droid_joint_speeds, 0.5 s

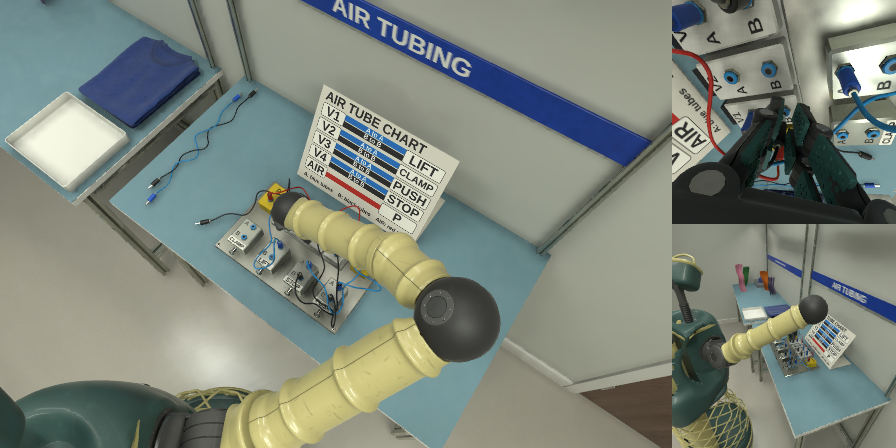R joints 157 49 12 130 -85 -34 35, 632 -314 102, 38 15 -91, -39 92 -1, 13. Torso joints 575. Base. Camera 90 -446 1191, 43 0 -90, -1 -100 0

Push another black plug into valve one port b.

[-0.04, -0.01, -0.01, 0.00, -0.05, 0.04, 0.04, 1.00, 0.000, 0.000, 0.000, 0.000]
